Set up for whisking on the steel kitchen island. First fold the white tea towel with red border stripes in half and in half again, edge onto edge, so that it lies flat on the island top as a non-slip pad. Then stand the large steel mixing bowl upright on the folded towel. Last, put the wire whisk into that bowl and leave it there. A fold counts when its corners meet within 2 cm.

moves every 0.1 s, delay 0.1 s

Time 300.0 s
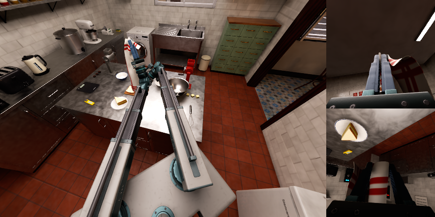C552 R449655421431566469540500408023e497614416 L453560420472413541550523583003e468614369

R500498499
hold
R500498498
hold
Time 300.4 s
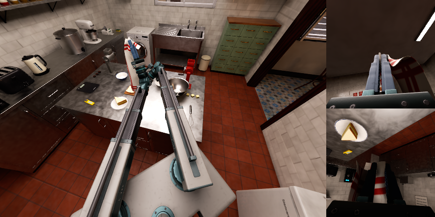C552 R449655421431566469540500408017e497614416 L453560420472413541550523583003e468614369

hold
hold
hold
hold
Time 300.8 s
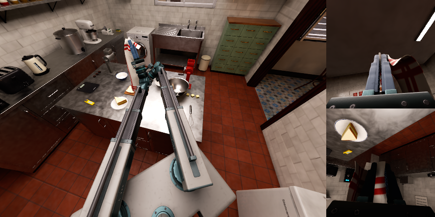C552 R449655421431566469540500408017e497614416 L453560420472413541550523583003e468614369

hold
hold
R505500496501501499500 L495504493498501494500
R513502493501503498500 L489510488496501488500
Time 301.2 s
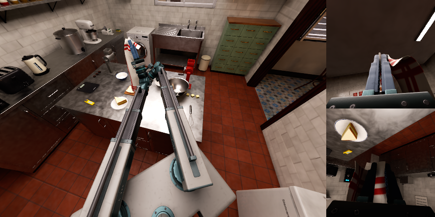C552 R450656421431566470540500408017e498614415 L452561419469415542552522583003e469614367

R527503492501505497500 L478516483494500484500
R537505493501507495500 L468521480493499482500
R539508492501507494500 L466526479493499480500
R536509490501507493500 L469531479493499479500
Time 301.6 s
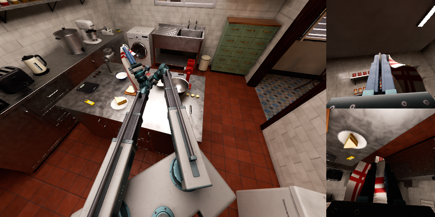C552 R464659418433571477531499405017e509614407 L440570412449429549556516581003e469614356

R531510489500506492500 L474535480492499478500
R528510488499505491500 L477539481492499477500
R526512486499504490500 L479543482492499477500
R525513485499503489500 L481545483491498477500
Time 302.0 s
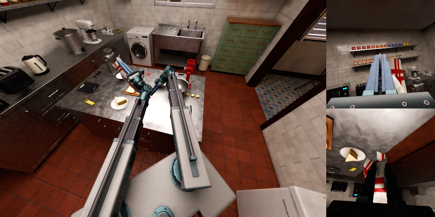C552 R477664413441579482523495403017e515614400 L430587404429456555559506581003e471614345

R523513484499503488500 L483546484490497478500
R521513483499503487500 L484548485490497478500
R520512482499503486500 L485549486490497478500
R519511481499503486500 L486549487489496479500
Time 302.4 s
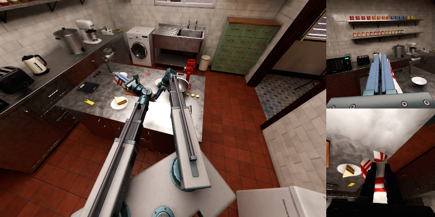C552 R487669407456588483517489402017e516614393 L423607399418488556556500583003e471614338

R519510480499503485500 L487549488488495480500
R518509479498503485500 L488549489488495479500
R517507478498504484500 L489549491488494479500
R516505476497504484500 L490549492488494479500
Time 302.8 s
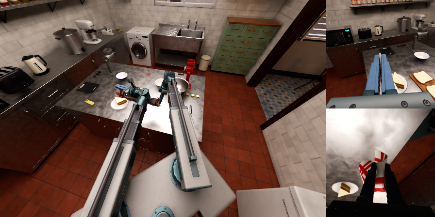C552 R495674399476595482509484402017e512614385 L418628395416523549550499587003e468614339

R514504475497504484500 L492548493488494479500
R513502475498505483500 L493546493488493480500
R511500473498505482500 L495543494488493480500
R509498472499505482500 L497541495489493479500
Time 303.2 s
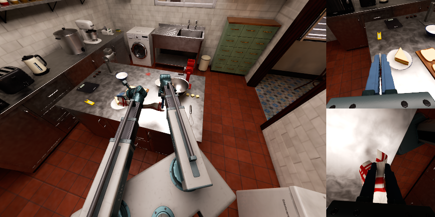C552 R500675388499598480497480402017e505614376 L415648393423554534541501591003e462614346

R508496471500505482500 L498538496489493479500
R507494470501506482500 L500535497489493479500
R506492469503507482500 L502532498489493479500
R504491469504507482500 L503528498490494479500
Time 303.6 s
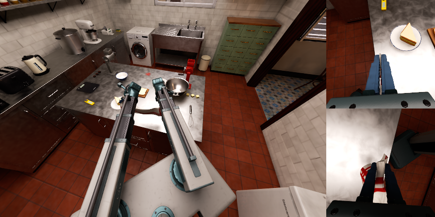C552 R504674376524595480483484403017e496614364 L415664392441580516532505595003e452614357

R502490474504505485500 L503520498492495483500
R501492481504503489500 L503512498495496488500
R501495490502502494500 L502505499497498493500
hold
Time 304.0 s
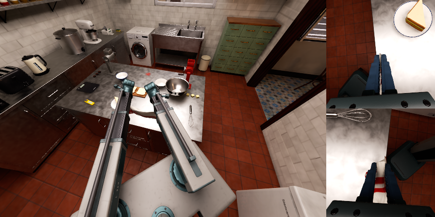C552 R504671368539591484476493403017e490614355 L416671392457590505528507596003e445614363

hold
hold
R500499498
hold
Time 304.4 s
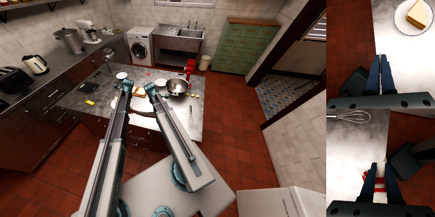C552 R504671368539591483475493403017e490614355 L416671392458590505528508596003e444614363

hold
hold
hold
hold
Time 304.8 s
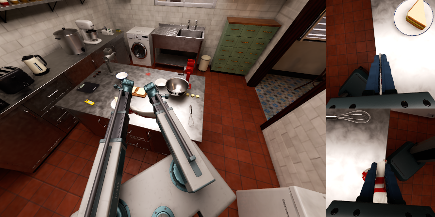C552 R504671368539591483475493403017e490614355 L416671392458590505528508596003e445614363

hold
hold
hold
hold
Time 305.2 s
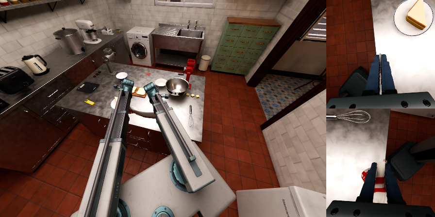C552 R504671368539591483475493403017e490614355 L416671392458590505528508596003e445614363

hold
hold
hold
hold
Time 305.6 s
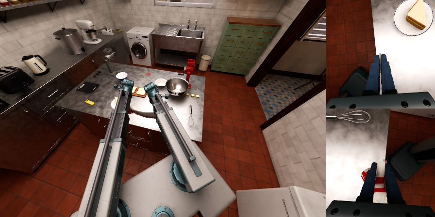C552 R504671368539591483475493403017e490614355 L416671392458590505528508596003e445614363

R499498490 L498498491
R497498481499500499500 L496497482500499501500
R494497473498500499500 L493497473500499502500
R493497468498500499500 L490496469499500502500
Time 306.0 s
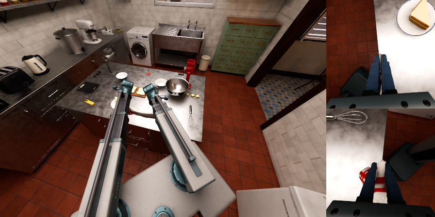C552 R503671361540590482475492403017e488614350 L415670386456590505527508596003e444614357

R493497466498500499500 L489497467498500502500
R493497467498500499500 L490497468498500502500
R494497473498500500500 L492497474
R495498480498500500500 L495497481499500501500
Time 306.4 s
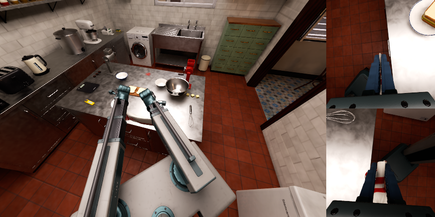C552 R500670348541589480476490404017e487614339 L410670373454589503528511596003e442614346

R498499490 L497498490
R500499497 L499499496
R500499499
R500499499
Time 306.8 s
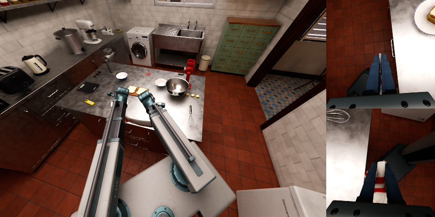C552 R499670346541589479475488404017e486614337 L409670371454589503527512595003e441614344

hold
hold
hold
hold
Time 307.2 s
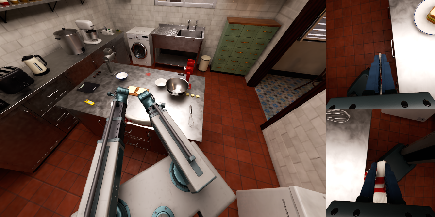C552 R499670346541589479475488404017e486614337 L410670371454589503527511596003e441614344

R500502499e500504500 L500502499e501504499
R500507499e500509500 L500507499e501509499
R500513499e500515500 L500513499e501515499
R501518499e501519499 L500518499e500519499
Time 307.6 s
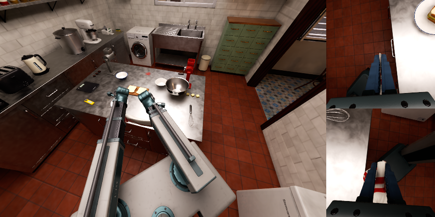C552 R499670346541589479475488404017e486614337 L410670371454589503527511596003e441614344

R501523499e502521498 L500523499e499521499
R500527499e503522497 L500527499e497522499
R500527499e502522498 L500526499e498522499
R500526499e502522498 L500526499e499522499
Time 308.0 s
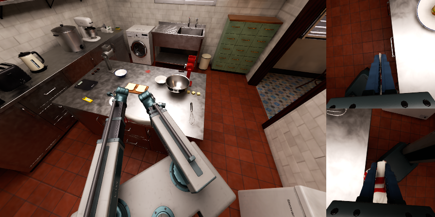C552 R500670346540589479475489404017e487614337 L409670371455589503527511596003e440614344

R500525499e500522499 L501524499e500522499
R500526499e501522499 L501525499e500522499
R500526499e501522499 L500525498e500522499
R500525499e500522499 L500525498e499522499
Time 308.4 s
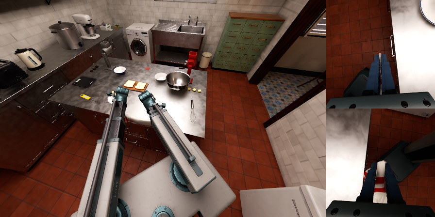C552 R500670346540590480476489404017e487614337 L410670371455589503528511595003e440614344

R500526499e500522499 L500526499e499522499
R500525499e500522499 L500525499e500522500
R500525499e500522499 L500525499e500522499
R500525499e500522499 L500525499e500522499
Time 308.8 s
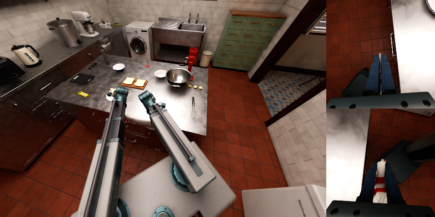C552 R499670346540589480476489404017e487614337 L409670371455589503528511595003e440614344

R500526499e501522499 L500525499e500522500
R500525499e501522499 L500525499e500522499
R501525499e501522499 L501525499e500522499
R500523499e500522500 L501523499e501522499
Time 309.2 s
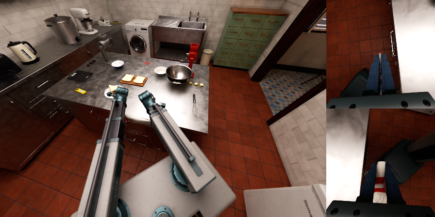C552 R499670346540589480476489404017e487614337 L410670371455589503528511595003e440614344

R500519499e497522501 L500519499e504522499
R500513499e498515501 L500512499e503515499
Re500507500 L500505499e500507499
hold
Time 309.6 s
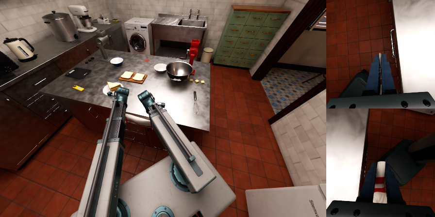C552 R499670346541589479475488404017e486614337 L410670371454589503527512595003e441614344

hold
R500499499
hold
hold
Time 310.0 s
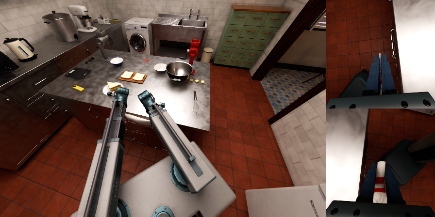C552 R499670346541589479475488404017e486614337 L409670371454589503527511595003e441614344

hold
hold
hold
hold
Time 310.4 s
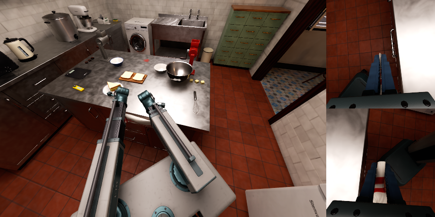C552 R499670346541589479475488404017e486614337 L409670371454589503527511596003e441614344

hold
hold
hold
hold
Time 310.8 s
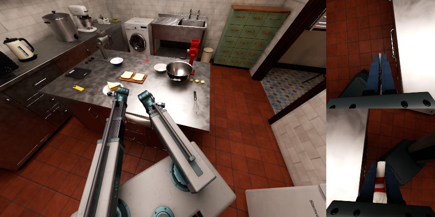C552 R499670346541589479475488404017e486614337 L409670371454589503527511596003e441614344

hold
hold
hold
hold
hold
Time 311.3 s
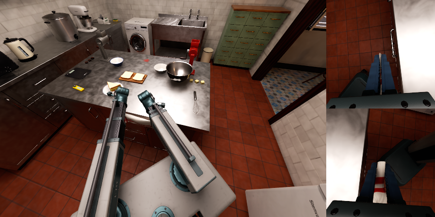C552 R499670346541589479475488404017e486614337 L409670371454589503527511596003e441614344

hold
hold
R503499507 L503498507
R505499515 L505498516
R507499523 L507499524
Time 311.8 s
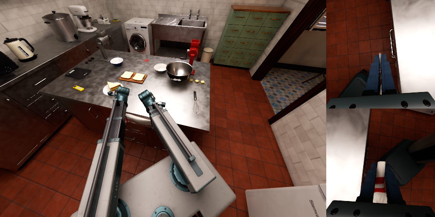C552 R500670349541589479475488404017e487614341 L410670374454589503527512596003e442614347

R508499527 L508499527
R508499529 L509498529
R508499529 L509498529
R508499529 L508499529501500500500
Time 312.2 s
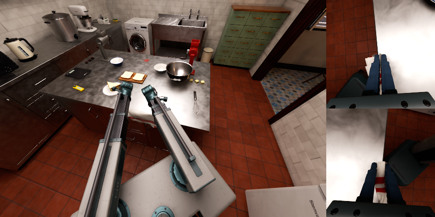C552 R504670361541589478475488404017e488614352 L414670387453588502527512595003e445614360

R509499530 L508499529
R509499529 L509498529
R508499529 L509498528
R508499529 L508498528
